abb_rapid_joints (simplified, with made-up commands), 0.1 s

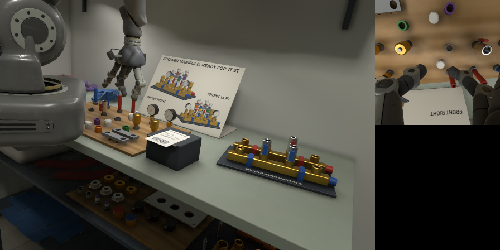R joints -29 30 37 110 -37 55 -56, 318 433 125, -1 1 -100, -48 87 1, 40, tips 0 -33 176, 30 121 160, 0 31 178, -30 121 160. Torso joints 755. Camera 172 -561 330, 36 88 -30, 93 -34 12
MoveAbsJ [-28.8,29.7,36.6,110.4,-37.4,55.0,-55.9], v10, fine, tool0;
g_MoveTo 40.5;
Set_thumb [0.0,-33.0,176.1];
Set_index [30.3,121.1,160.2];
Set_middle [0.0,30.8,178.1];
Set_ring [-30.3,121.1,160.2];
Set_torso [754.8];

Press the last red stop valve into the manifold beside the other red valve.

MoveAbsJ [-35.4,31.5,36.2,108.1,-38.4,55.1,-48.8], v400, fine, tool0;
g_MoveTo 40.8;
Set_thumb [0.0,-33.4,176.2];
Set_index [30.3,125.4,156.0];
Set_middle [0.0,31.0,178.2];
Set_ring [-30.3,125.5,155.9];
